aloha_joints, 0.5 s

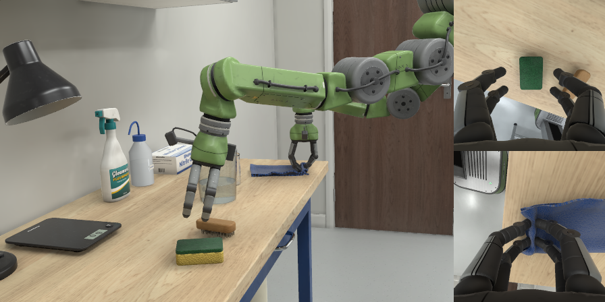R joints -4 -3 36 72 133 130 122, 500 -166 18, 1 0 -100, 97 26 1, 2, tips 18 -3 147, 18 16 146, -18 14 146, -18 -3 147. L joints 41 27 42 32 153 104 -144, 557 587 117, 24 9 -97, 34 -94 0, 78, tips 18 47 146, 18 -47 147, -18 -47 147, -18 47 147. Torso joints 835. Camera 150 1498 423, 34 -92 -20, -94 -34 -5
[0.723, 0.467, 0.725, 0.560, 2.664, 1.816, -2.509, 0.62, 0.018, 0.047, 0.146, 0.018, -0.047, 0.147, -0.018, -0.047, 0.147, -0.018, 0.047, 0.147, -0.071, -0.058, 0.621, 1.256, 2.325, 2.268, 2.134, 0.02, 0.018, -0.003, 0.147, 0.018, 0.016, 0.146, -0.018, 0.014, 0.146, -0.018, -0.003, 0.147, 0.835]

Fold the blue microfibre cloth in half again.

[0.724, 0.466, 0.725, 0.560, 2.664, 1.817, -2.510, 0.62, 0.018, 0.047, 0.147, 0.018, -0.047, 0.147, -0.018, -0.047, 0.147, -0.018, 0.047, 0.147, -0.078, -0.025, 0.698, 1.208, 2.234, 2.399, 2.051, 0.00, 0.018, 0.029, 0.122, 0.018, -0.032, 0.113, -0.018, -0.033, 0.112, -0.018, 0.042, 0.108, 0.835]
